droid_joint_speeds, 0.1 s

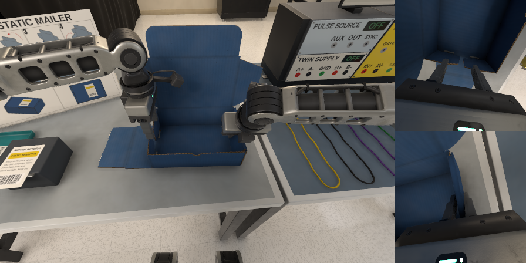R joints 80 41 -98 119 52 -75 83, 442 -122 37, 42 3 -91, 2 -100 -3, 18. L joints 85 35 -88 103 85 -89 -23, 435 120 86, 2 -1 -100, -100 0 -2, 56. Torso joints 386. Base. Head -1 50. Camera 115 -1 435, 65 -1 -76, -2 -100 0

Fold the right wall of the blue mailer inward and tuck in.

[0.04, 0.02, 0.03, 0.03, 0.05, -0.04, -0.02, 1.00, 0.00, 0.01, 0.00, 0.01, 0.00, 0.00, 0.00, 0.48, 0.001, 0.000, 0.000, 0.00, 0.00, 0.00]
